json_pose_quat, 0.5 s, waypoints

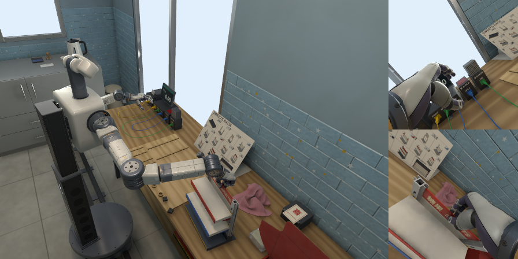R 387 -734 267, -2 1 -100, 100 -7 -2, 0, tips 17 41 124, 21 58 124, 3 54 121, -10 40 66, -22 39 59. L 588 240 192, 53 -31 -79, -73 32 -61, 70, tips 15 -5 125, 24 -89 126, 7 -89 125, -10 -40 66, -22 -39 60. Base. Camera -315 -1251 1176, 57 60 -57, 75 -66 6
{"right": {"position": [0.387, -0.734, 0.267], "rotation": [0.009, -0.732, -0.681, 0.004], "gripper": 0.000, "thumb": [0.017, 0.041, 0.124], "index": [0.021, 0.058, 0.124], "middle": [0.003, 0.054, 0.121], "ring": [-0.010, 0.040, 0.066], "little": [-0.022, 0.039, 0.059]}, "left": {"position": [0.588, 0.240, 0.192], "rotation": [0.146, -0.508, 0.798, -0.288], "gripper": 0.070, "thumb": [0.015, -0.005, 0.125], "index": [0.024, -0.089, 0.126], "middle": [0.007, -0.089, 0.125], "ring": [-0.010, -0.040, 0.066], "little": [-0.022, -0.039, 0.060]}, "base": [0.000, 0.000, 0.000]}

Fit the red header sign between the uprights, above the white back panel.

{"right": {"position": [0.388, -0.734, 0.266], "rotation": [0.014, -0.735, -0.678, 0.007], "gripper": 0.043, "thumb": [0.016, 0.017, 0.124], "index": [0.023, 0.076, 0.125], "middle": [0.005, 0.075, 0.125], "ring": [-0.010, 0.040, 0.067], "little": [-0.021, 0.039, 0.060]}, "left": {"position": [0.588, 0.240, 0.191], "thumb": [0.015, -0.004, 0.125], "little": [-0.021, -0.039, 0.060]}, "base": [0.000, -0.001, -0.001]}
